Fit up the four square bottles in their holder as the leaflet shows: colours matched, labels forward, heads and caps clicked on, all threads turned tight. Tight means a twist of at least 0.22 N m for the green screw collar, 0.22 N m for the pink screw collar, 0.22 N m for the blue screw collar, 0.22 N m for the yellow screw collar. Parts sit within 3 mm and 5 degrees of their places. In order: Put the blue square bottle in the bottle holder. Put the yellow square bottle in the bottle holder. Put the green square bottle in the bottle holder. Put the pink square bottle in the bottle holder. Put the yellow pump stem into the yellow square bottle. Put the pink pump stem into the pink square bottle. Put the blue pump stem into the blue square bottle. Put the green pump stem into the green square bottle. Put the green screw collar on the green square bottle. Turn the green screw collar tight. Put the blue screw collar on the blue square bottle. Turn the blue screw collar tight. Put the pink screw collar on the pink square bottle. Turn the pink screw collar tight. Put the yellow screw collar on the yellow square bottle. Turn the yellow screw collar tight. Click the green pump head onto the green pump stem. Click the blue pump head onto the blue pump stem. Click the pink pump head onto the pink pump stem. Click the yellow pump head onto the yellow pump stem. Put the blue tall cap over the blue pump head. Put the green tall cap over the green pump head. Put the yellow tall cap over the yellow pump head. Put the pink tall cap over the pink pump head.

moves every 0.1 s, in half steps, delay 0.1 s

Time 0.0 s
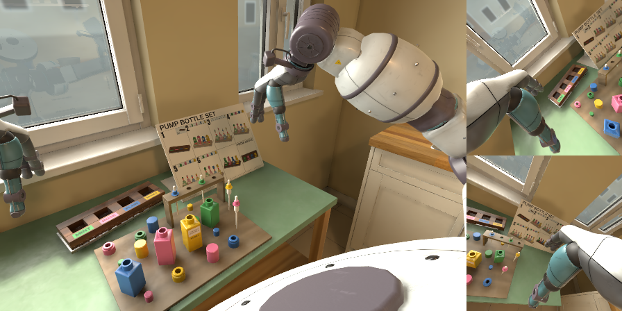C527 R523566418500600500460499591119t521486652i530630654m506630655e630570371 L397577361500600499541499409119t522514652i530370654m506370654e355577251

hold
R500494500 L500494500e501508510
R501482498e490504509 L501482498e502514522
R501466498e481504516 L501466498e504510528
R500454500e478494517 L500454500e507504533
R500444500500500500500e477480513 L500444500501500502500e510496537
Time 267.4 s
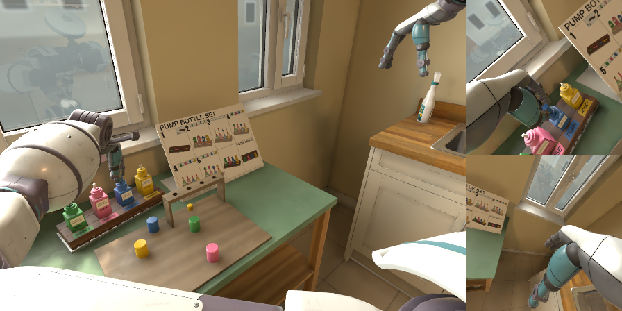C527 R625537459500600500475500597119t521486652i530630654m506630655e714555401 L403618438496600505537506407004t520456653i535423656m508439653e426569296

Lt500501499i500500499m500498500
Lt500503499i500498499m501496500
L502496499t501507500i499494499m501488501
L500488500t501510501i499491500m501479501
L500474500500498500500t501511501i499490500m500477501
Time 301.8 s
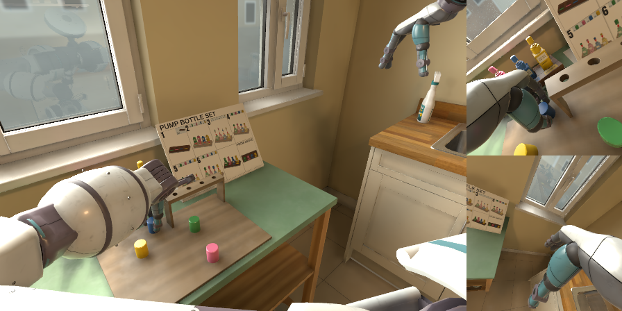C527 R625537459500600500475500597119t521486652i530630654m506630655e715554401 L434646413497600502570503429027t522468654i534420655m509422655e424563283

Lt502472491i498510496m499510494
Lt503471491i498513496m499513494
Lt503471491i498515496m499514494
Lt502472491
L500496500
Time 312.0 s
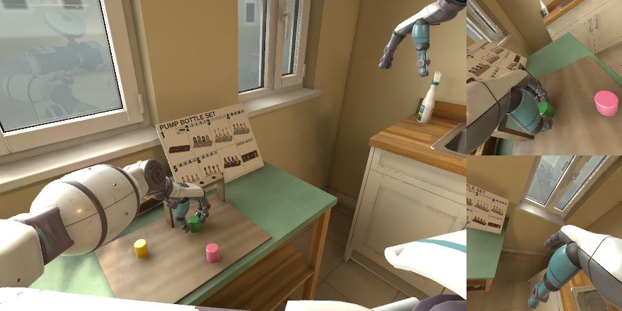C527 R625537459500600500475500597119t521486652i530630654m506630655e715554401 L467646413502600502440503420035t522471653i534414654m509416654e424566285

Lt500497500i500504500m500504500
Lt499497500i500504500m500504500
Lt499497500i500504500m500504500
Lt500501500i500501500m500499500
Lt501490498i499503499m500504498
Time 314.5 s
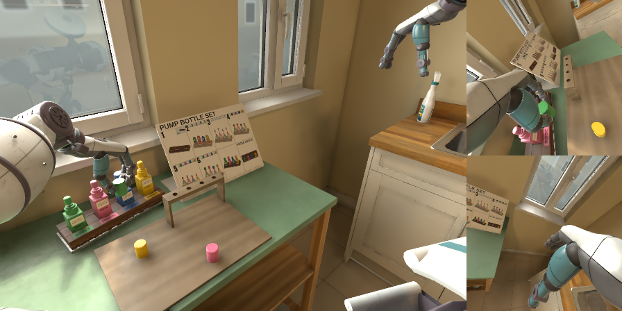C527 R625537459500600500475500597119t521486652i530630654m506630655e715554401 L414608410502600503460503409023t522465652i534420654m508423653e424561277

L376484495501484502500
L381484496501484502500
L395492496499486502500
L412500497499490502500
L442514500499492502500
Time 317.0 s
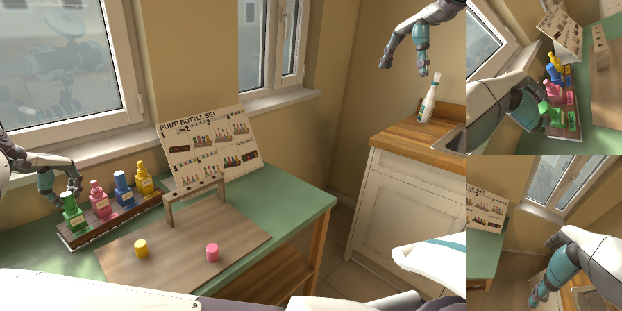C527 R625537459500600500475500597119t521486652i530630654m506630655e715554401 L377618409501600501474501403023t521465652i534420654m508422654e425562288

L500518500
L500516500
L498506501
L498496501
L498490501
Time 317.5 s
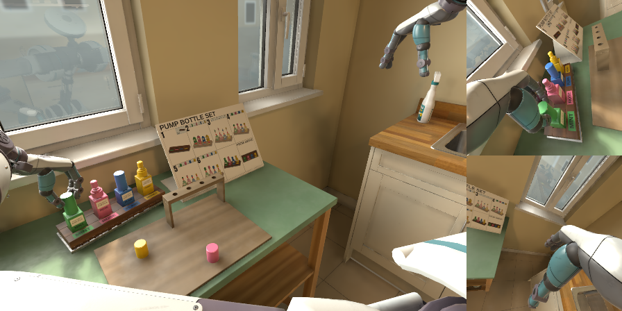C527 R625537459500600500475500597119t521486652i530630654m506630655e715554401 L378619409501600502474502403023t521465652i534420654m508422654e425562288

L500486500
hold
hold
hold
L500498500
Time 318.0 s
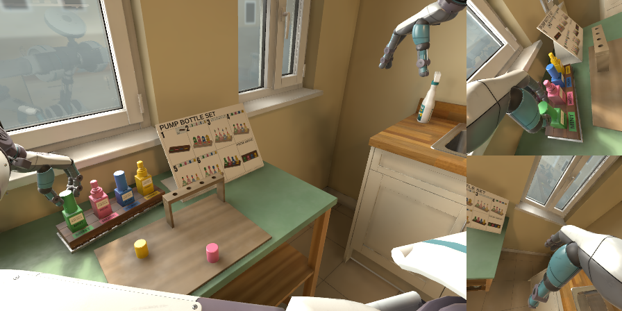C527 R625537459500600500475500597119t521486652i530630654m506630655e715554401 L378617409501600501474502403023t521465652i534420654m508422654e425562288

L500500500t502480495i498511497m500509497
L499506498500502500500t501493499i499504499m500503499
L499510498500504500500t500501500i500499500m500499500
L500508500
Lt500500499i500499500m500499500
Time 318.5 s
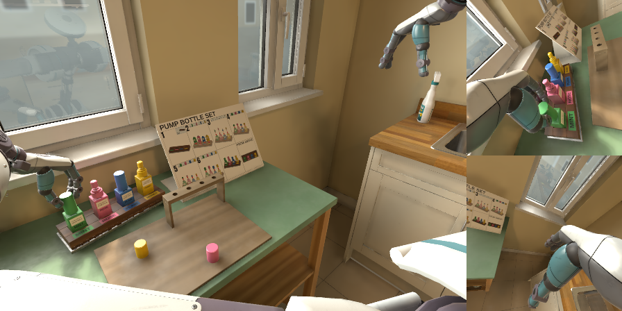C527 R625537459500600500475500597119t521486652i530630654m506630655e715554401 L377618409502600502473502404027t521467653i534419654m508421654e425562288

Li500499500m500499500
Lt500502500i500497500m500497500
L500496500t500506500i500493500m500491500
L500488500t500510501i500490500m500487500e500490500
Re501496496 L500472500500498500500t500509500i500491500m500489500e501484498
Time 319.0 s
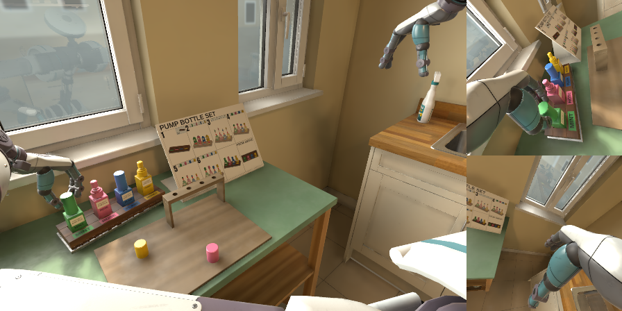C527 R625537459500600500475500597119t521486652i530630654m506630655e715554401 L378618409502600501473502404037t521471653i534413655m508414654e425562289

L506456498500496500500
L530460488500492500500m501498500
L558472478500490500500t501501500
L580502467500488500500
L592522464502486499500
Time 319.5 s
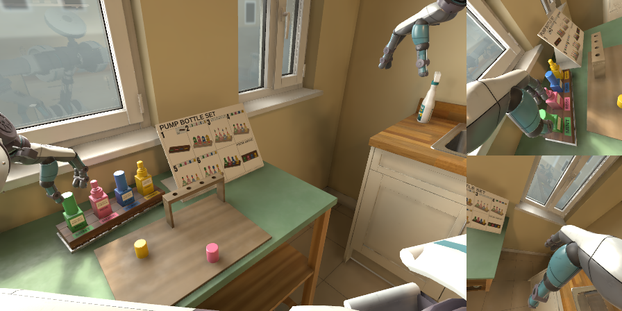C527 R625537459500600500475500597119t521486652i530630654m506630655e715554400 L385610406501600501479501402052t521478653i534406655m509406654e424560281

L594538464502486499500
L594544465502486499500
L594548465501486498500
L592548464501486498500
L590550465501486498500
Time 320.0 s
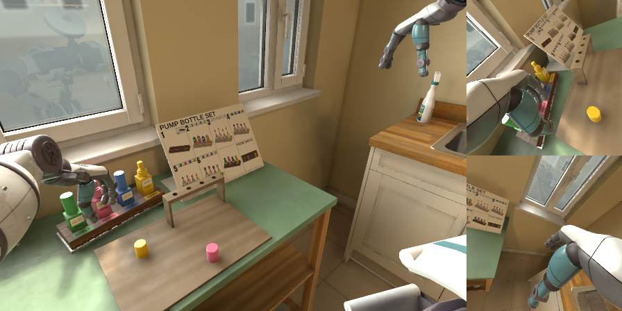C527 R625537459500600500475500597119t521486652i530630654m506630655e715554400 L410620397500600503492502400053t521479653i534406655m509406654e425567260

L590552467500488500500
L583550469500488500500
L570548474500490500500
L547544483501494498500
L526538491501496498500e504510491
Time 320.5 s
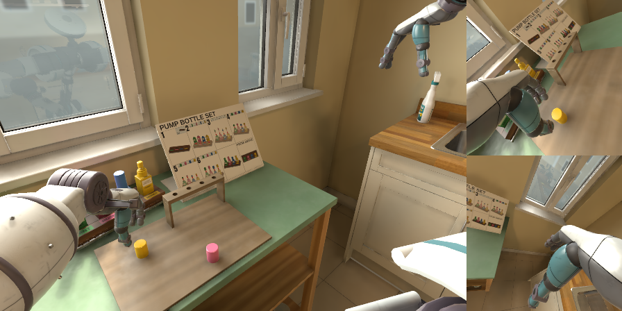C527 R625537459500600500475500597119t521486652i530630654m506630655e715554400 L431633389499600503503503400053t522479653i534406655m509406654e428571248

L511524495499498498500e503508495
Le502504499
hold
hold
L500520500t500498500i500502500m500502500
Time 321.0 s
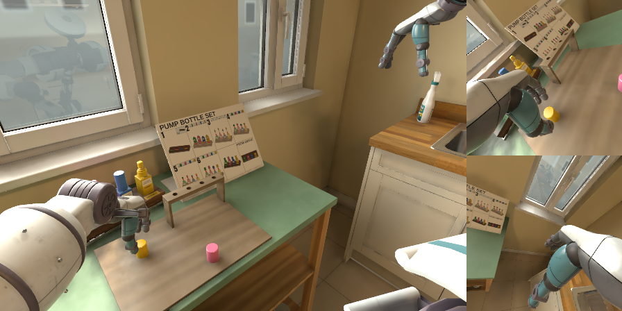C527 R625537459500600500475500597119t521486652i530630654m506630655e715554400 L433637388500600503504503400053t522479653i534406655m509406654e428572247

L498538501t500495500i500505500m500505500
L498546501
L499536502t500496500i500505500m500505500
L500520500t500497500i500505500m500505500
Lt500497500i500505500m500505500
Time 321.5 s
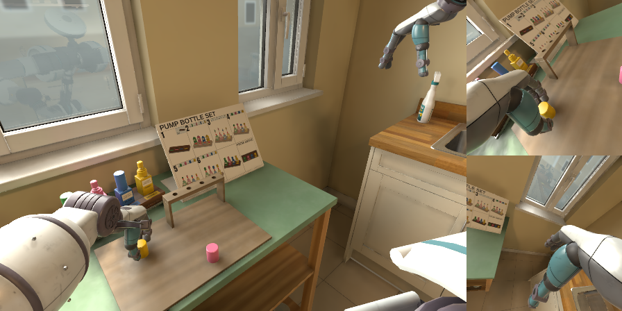C527 R625537459500600500475500597119t521486652i530630654m506630655e715554400 L433646388500600503504503400042t522474653i534412655m509412654e428572248

Lt500497500i500505500m500505500
Lt500497500i500505500m500505500
Lt500497500i500505500m500505500
Lt499497500i500505500m500505500
Lt499496500i500505500m500505500
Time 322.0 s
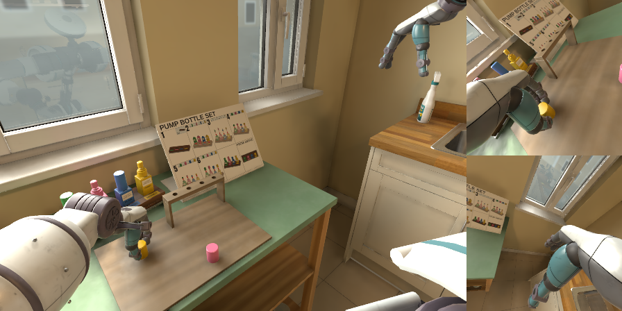C527 R625537459500600500475500597119t521486652i530630654m506630655e715554400 L433646388500600503504503400030t522470653i534420655m509420654e428572248

Lt500501500i500501500m500501500
Lt501490498i499504498m499504498
L500502500t502478495i498509497m499509496
Lt503470491i498513495m499512494
L500500500i498513496
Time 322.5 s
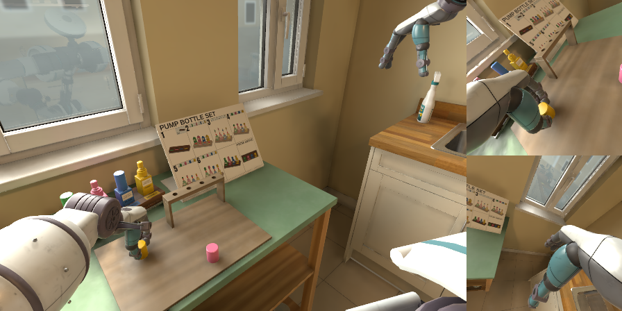C527 R625537459500600500475500597119t521486652i530630654m506630655e715554400 L433646388500600503504503400025t522467653i534422654m509422654e428572248

L500496500t503472491i498515495m499514494
L501490502m499513495
L500478506
L498466515
L491452536
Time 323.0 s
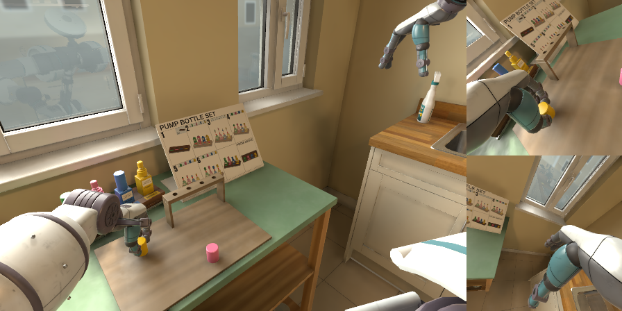C527 R625537459500600500475500597119t521486652i530630654m506630655e715554400 L433643389500600503504503400023t522466653i535422654m508424654e427572248

L486442560
L482438578500498500500
L480438586
L480438586501498502500
L480436586501498502500
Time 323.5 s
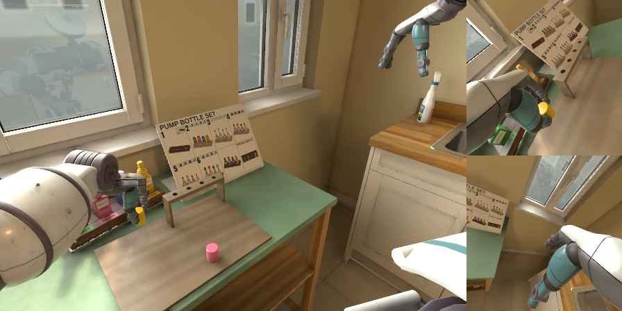C527 R625537459500600500475500597119t521486652i530630654m506630655e715554400 L428628406500600503505503400023t522466653i535422654m508424654e425568262

L479438589
L479440589501498502500
L479440589501496502500
L479442589
L480442591e519438592
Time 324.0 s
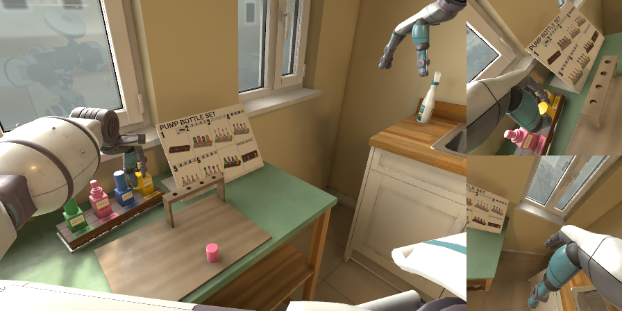C527 R625537459500600500475500597119t521486652i530630654m506630655e715554400 L423612429500600503507503400023t522466653i535422654m508424654e425562285

L480448591501498502500e523434591
L478448591
L482468584501496502500
L485500556i497516495
L490520530
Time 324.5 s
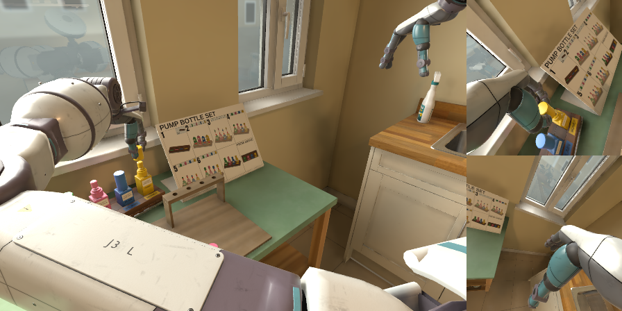C527 R625537459500600500475500597119t521486652i530630654m506630655e715554400 L418601452499600502509502400023t522466653i535422654m508424654e430551309

L494520510
L498506501
L499500498502500499500
hold
hold
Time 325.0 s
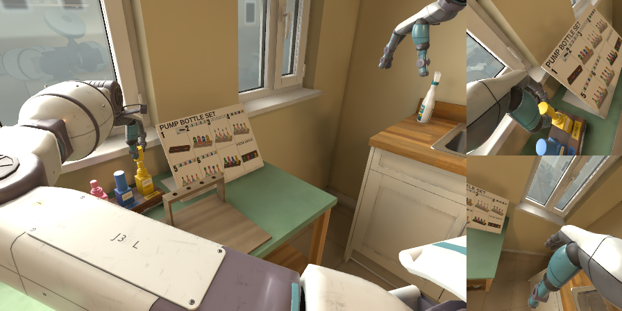C527 R625537459500600500475500597119t521486652i530630654m506630655e715554400 L417604454499600503509503400023t522466653i535422654m508424654e431552313

hold
L500500500t502472491m501511496
L500502500
L501508502499500502500
L499514504
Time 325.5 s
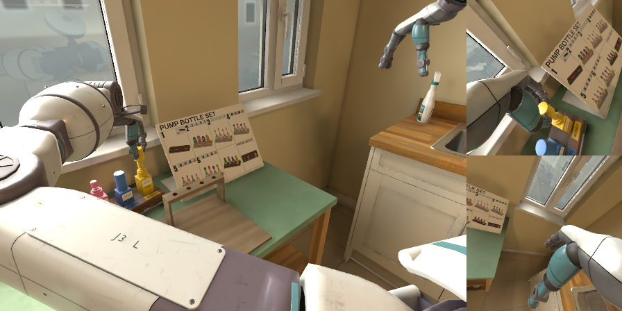C527 R625537459500600500475500597119t521486652i530630654m506630655e715554400 L417604454499600503509503400023t521466653i535422654m509423654e431552313

L499520502
L498522501e500500500
L499524498
L502520499
L500526500
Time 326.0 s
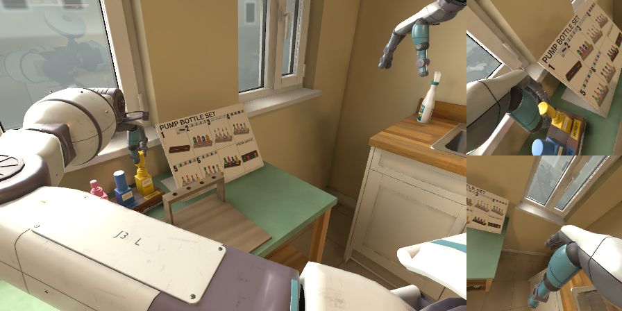C527 R625537459500600500475500597119t521486652i530630654m506630655e715554400 L416609454498600502509502400023t521466653i535422654m509423654e431553314

L500524500
L500526500
L500524500
L500524500
L500520500
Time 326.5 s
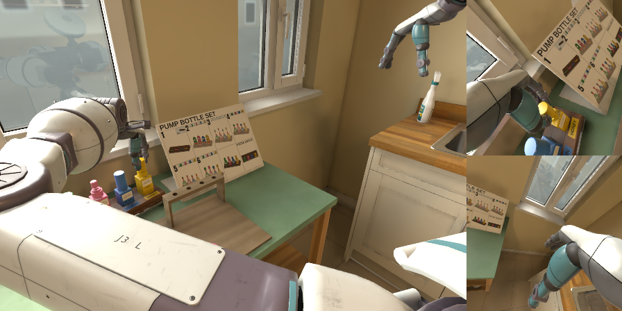C527 R625537459500600500475500597119t521486652i530630654m506630655e715554400 L417615455498600502509503400023t521466653i535422654m509423654e431555314

Lt504472491
L498512501
L498504501
L498496501
L500490500
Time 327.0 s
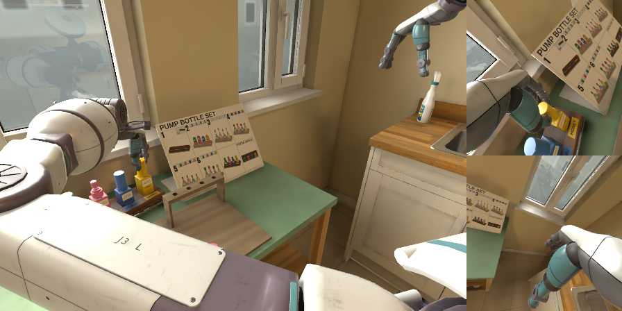C527 R625537459500600500475500597119t521486652i530630654m506630655e715554400 L417615454498600502509503400023t521466653i535422654m509423654e431556314

L500488500
hold
L502494499
hold
hold
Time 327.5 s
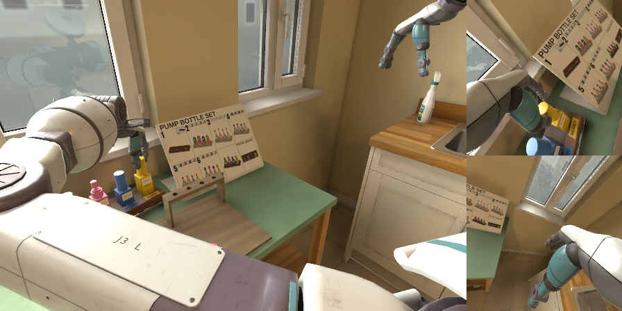C527 R625537459500600500475500597119t521486652i530630654m506630655e715554400 L417613454498600502509502400023t521466653i535422654m509423654e431555314

hold
L500506500500502500500t502483496i497510497m499507497e501496504
L500512500500504500500t500497500i500502500m500501500
Lt500501500i500499500m500499500
L499504498
Li500499500m500499500
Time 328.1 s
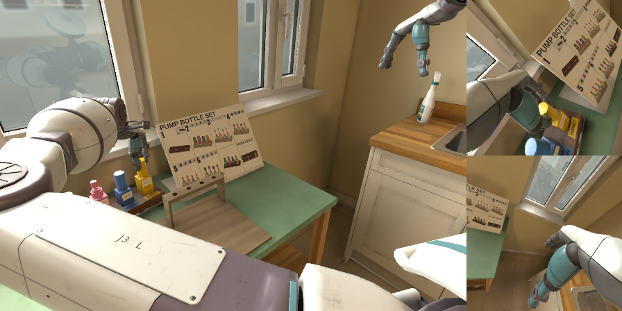C527 R625537459500600500475500597119t521486652i530630654m506630655e715554400 L417615455498600502508502400027t521469653i535421655m509422655e431555314

Lt500500499i500499500m500499500
L500496500t500503500i500496500m500496500
L500488500t500508500i499490500m500489500
L500470500500498500500t500510500i499488499m500486499
L503454497500496500500t500509501i499490500m500489500
L523448477t500504500
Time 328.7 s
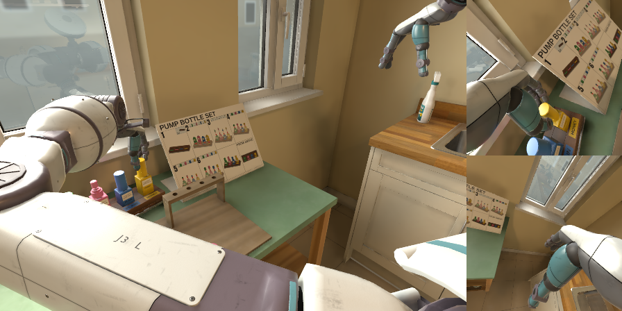C527 R625537459500600500475500597119t521486652i530630654m506630655e715554400 L416612454498600502508502400044t521475653i534411655m509411654e431554314

L543456453t500500501i500498500e487480446
L565484428t500499500e480490422
L580512413t500499500e478508415
L588534405e479522410
L590538404e483522409
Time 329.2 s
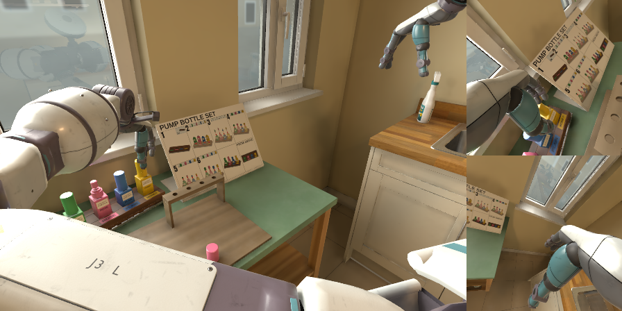C527 R625537459500600500475500597119t521486652i530630654m506630655e715554400 L429606441498600503510503401053t521479653i534406654m509406655e427552299

L590540404499502498500
L592538406
L590540404
L590540404
L590540404
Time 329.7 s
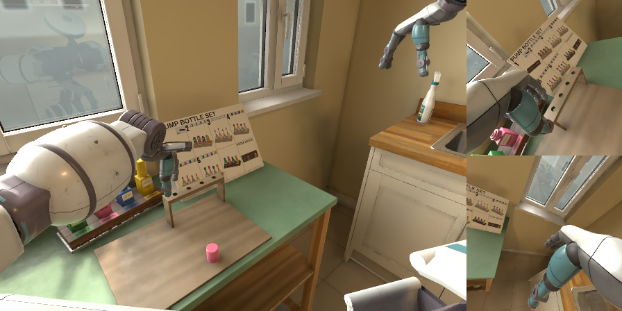C527 R625537459500600500475500597119t521486652i530630654m506630655e715554400 L453615416497600504509504400052t521478653i534406654m509406655e424560277

L590540404
L588542407
L585544410
L572550424
L555556443
